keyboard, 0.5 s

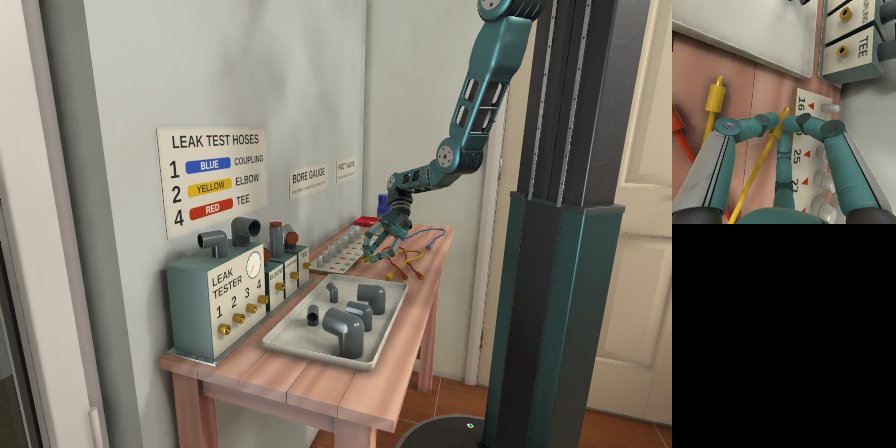R 99 355 1068, -64 71 -30, -69 -35 63, 10, tips 0 -16 151, 7 4 148, -15 8 151. Base. Camera 1211, 0 24 97, 100 -1 0

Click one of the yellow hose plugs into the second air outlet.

> a1 r34 w3 k5 e13 j15 x10 thumb 0 3 -1 index -3 -2 -2 middle 3 -3 -2
